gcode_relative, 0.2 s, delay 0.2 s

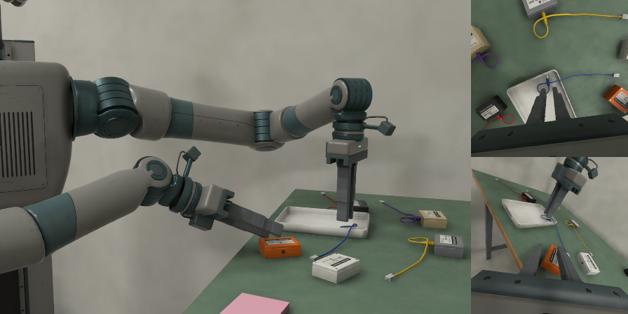R 369 472 40, 16 89 -42, 94 -1 33, 39. L 349 677 42, -1 0 -100, 50 -87 0, 18. Camera 1159 -20 323, -88 46 -15, 46 89 1

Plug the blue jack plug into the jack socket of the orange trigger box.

T1 G91 G1 X-0.3 Y-0.3 Z-8.3
T2 G91 G1 X3.6 Y1.4 Z-6.0 A-0.1 B0.1 C-0.3 S12.6
